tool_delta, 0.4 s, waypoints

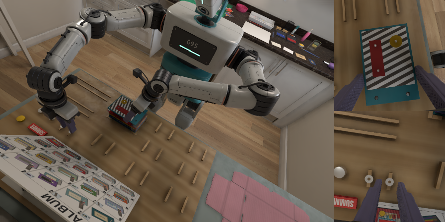R -254 627 328, 0 100 1, 88 1 -48, 30. L -12 598 425, -30 94 16, 48 0 88, 99. Camera 684, 18 78 59, 97 -23 0

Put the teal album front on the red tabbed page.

R500501512500500499500 L495500506500498500490
